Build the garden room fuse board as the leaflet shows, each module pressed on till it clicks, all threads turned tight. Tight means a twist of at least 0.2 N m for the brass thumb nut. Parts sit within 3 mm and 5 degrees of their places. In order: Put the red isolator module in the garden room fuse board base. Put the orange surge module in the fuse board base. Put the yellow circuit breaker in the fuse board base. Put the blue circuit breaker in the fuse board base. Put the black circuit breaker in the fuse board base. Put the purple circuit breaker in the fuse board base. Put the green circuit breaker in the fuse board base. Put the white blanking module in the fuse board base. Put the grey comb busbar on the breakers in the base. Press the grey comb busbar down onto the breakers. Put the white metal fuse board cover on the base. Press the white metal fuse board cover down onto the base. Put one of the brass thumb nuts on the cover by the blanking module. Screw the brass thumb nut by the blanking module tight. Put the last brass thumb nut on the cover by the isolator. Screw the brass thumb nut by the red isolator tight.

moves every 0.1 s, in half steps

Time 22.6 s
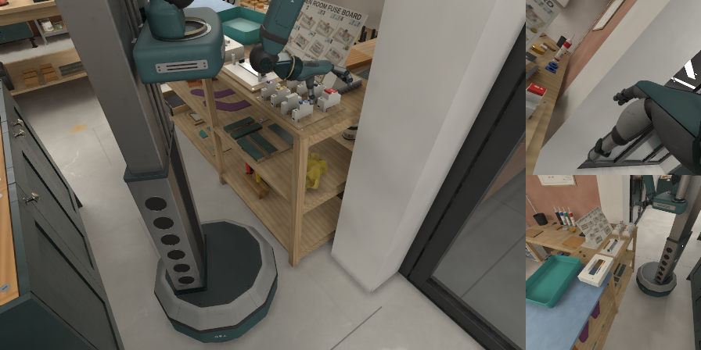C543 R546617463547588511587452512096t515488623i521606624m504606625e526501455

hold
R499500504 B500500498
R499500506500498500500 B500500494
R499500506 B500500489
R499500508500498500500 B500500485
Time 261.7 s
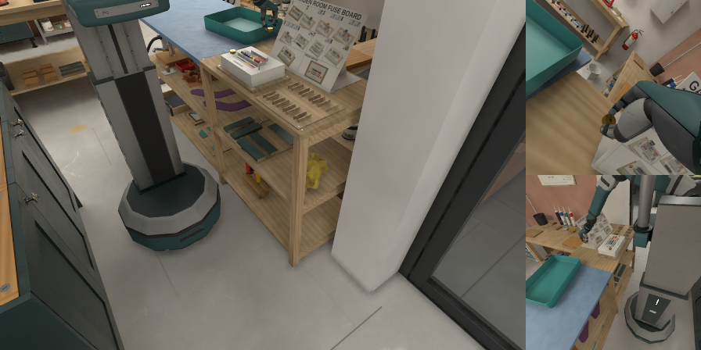C543 R502627636501600500584499554011t515528624i515563625m506544565e430508586

R463502387498514502500m500501498
R477502382498516502500t501510498i501489497
R486502379498518500500
R490500380500520500500
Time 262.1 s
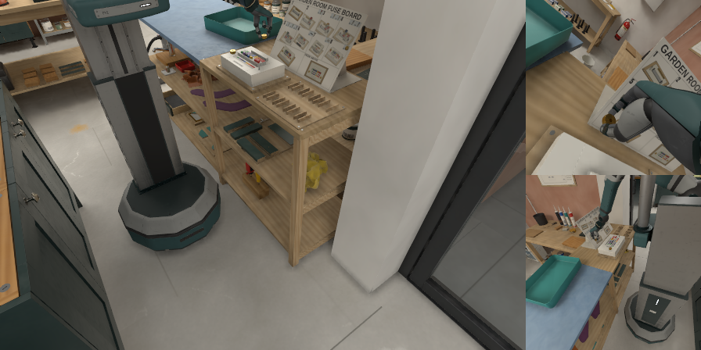C543 R496627613501600500590499544011t515528624i515563625m506545563e431499577

R490500378500520500500
R490500378498522502500
R492502377498522502500i502491498
R492500377498522500500t501511497i502490497
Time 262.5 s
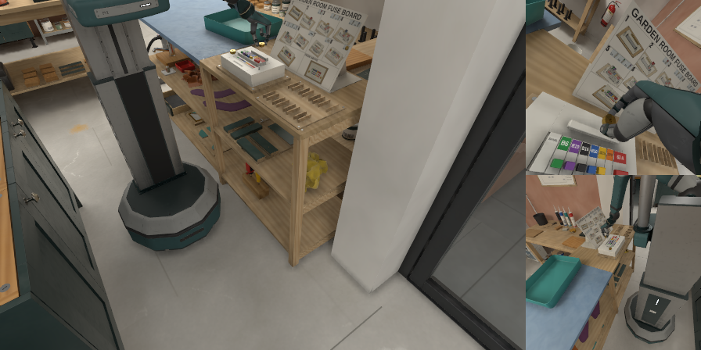C543 R494627589500600500595500530011t515528624i515563625m506545563e433494566

R490500376500524500500t501509498i502491498
R490502378500524500500t501510498i501490497
R491512386500524500500
R494522397498520500500i501489497
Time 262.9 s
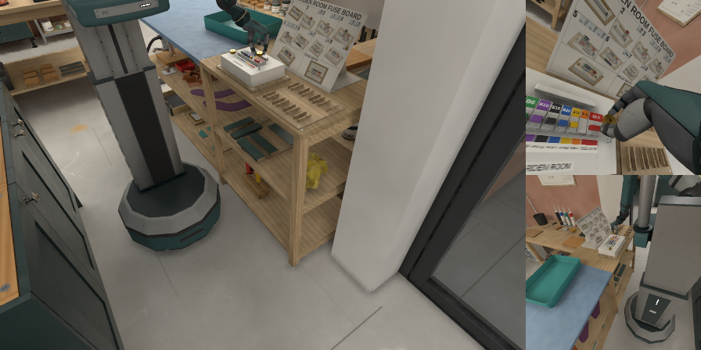C543 R492628565501600501599499513011t515529624i516563626m506545563e434493554

R496520434498512500500
Ri501491497
Rt501509498i501492498
Rt500505499i500495499
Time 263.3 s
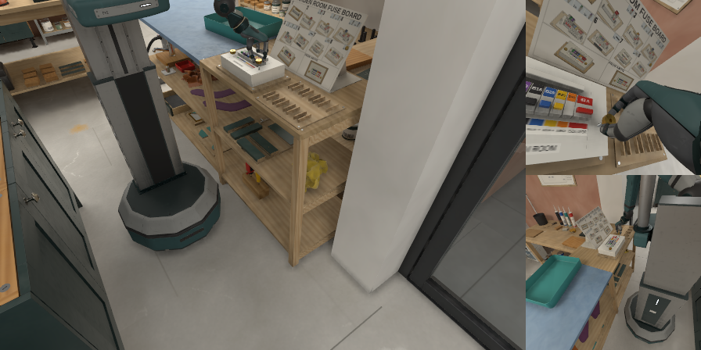C543 R491631557500600500600500508011t515529624i515563625m506545563e436494549

Rm500499502
Rm500499503
R500498498m500499503
hold
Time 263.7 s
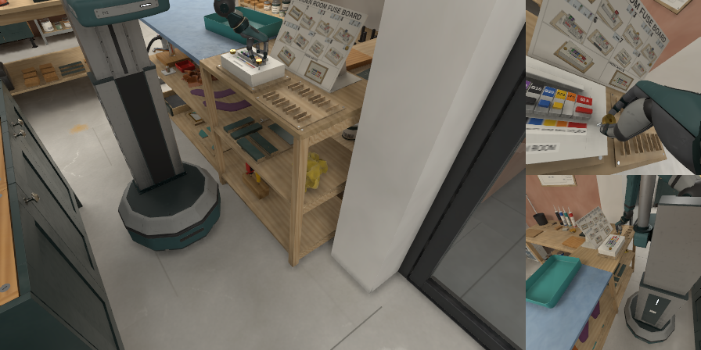C543 R491631557500600500600500508011t515528625i515564626m506544565e436494549

R500500498
hold
hold
hold
R498510502
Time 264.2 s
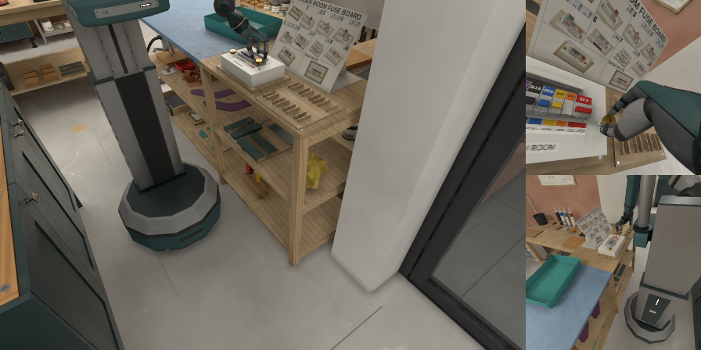C543 R491631557500600500600500508011t515528625i515564626m506544566e436494549

R499520504502502502500
R501518504
R502506502500500500500
hold
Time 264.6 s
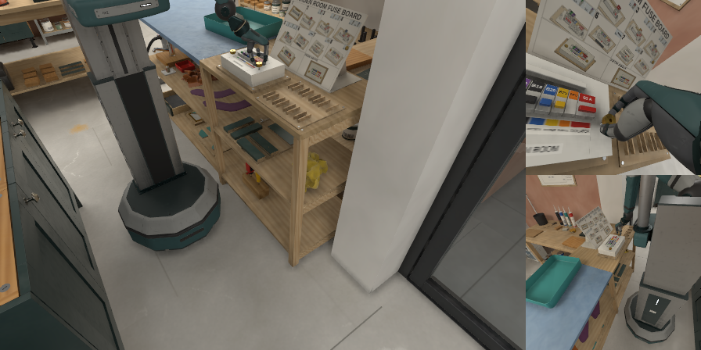C543 R491634557500600500600500507011t515528625i515564626m506544566e437497549

hold
hold
hold
R500504500
R500510502
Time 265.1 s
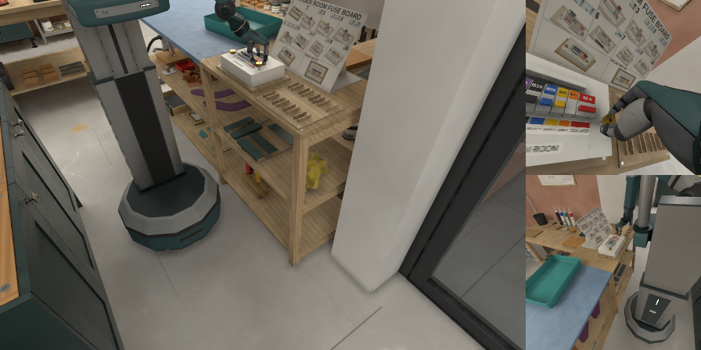C543 R491634557500600500600500508011t515528625i515564626m506544566e437497549

R500514502
R500514500
hold
R500504500
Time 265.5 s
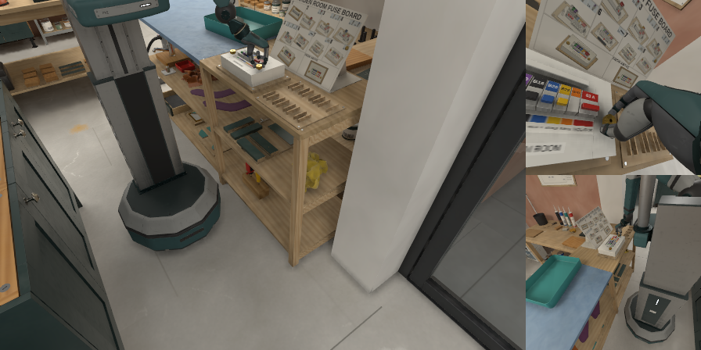C543 R491637558500600500600500508011t515528625i515563626m506544566e439499550

Rt500506498i501495498m500500501
Rt500505499i501496499
Rt500504499
Rt500502500i500499500
Rt500499500i499501500m500500499
Rt500497500i499503500
Rt500495500i500505500
Rt500489500i500513500m500499503
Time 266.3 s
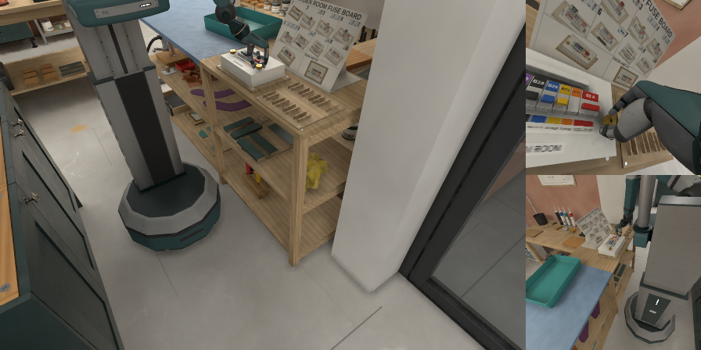C543 R491637558500600500600500508014t515526625i515565626m506544566e439499550

Rt500493500i500510500m500500505
Rt500496500i500506500m500499506
Rm500500506
Rt500501500i500499500
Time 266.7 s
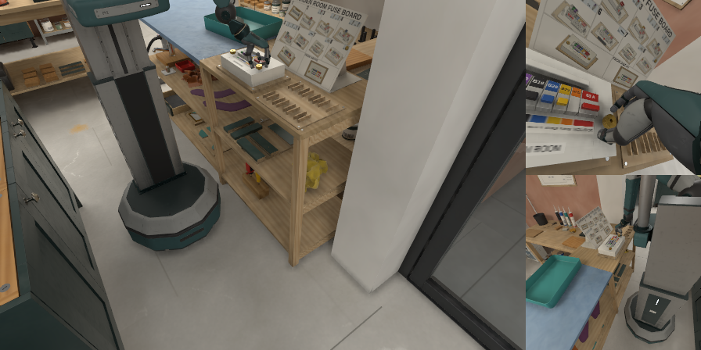C543 R491637558500600500600500508026t515518625i515575626m506543571e439499550

R498498498
R485496497
R475496494
R479498496
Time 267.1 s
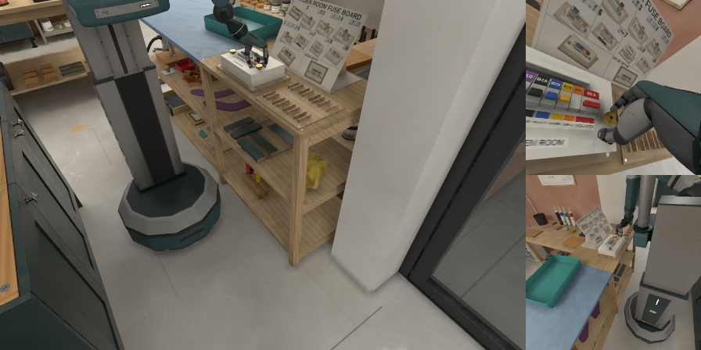C543 R489636557500600500600500508025t515519625i515574626m506543574e438498549

hold
hold
Ri500497499
R497498496i500496499
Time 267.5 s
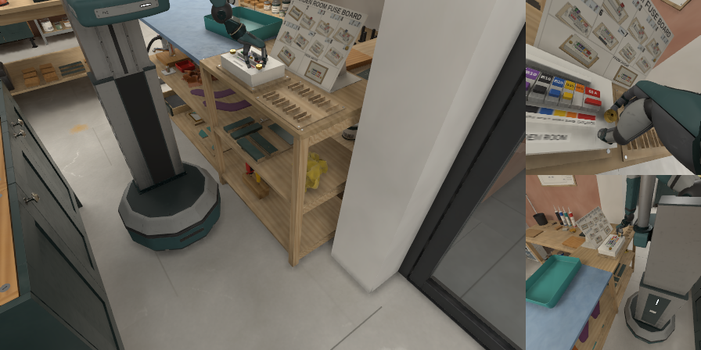C543 R488636557500600500600500508026t515519625i515577626m506543574e438498549

R494500489500502500500
R490500479500504500500i501495500
R482500477500506500500i501494500
R474498480i501492499
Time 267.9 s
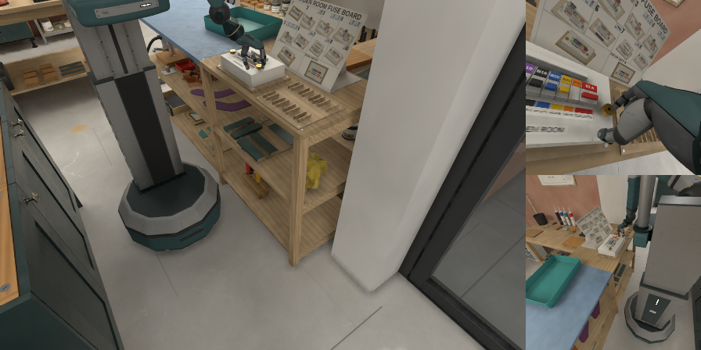C543 R486636554500600500600500505027t515519625i515579626m506543574e438498548

R468500492i500491499
R468500504500498500500i501489499
R475500517500496500500
R483500528500494500500
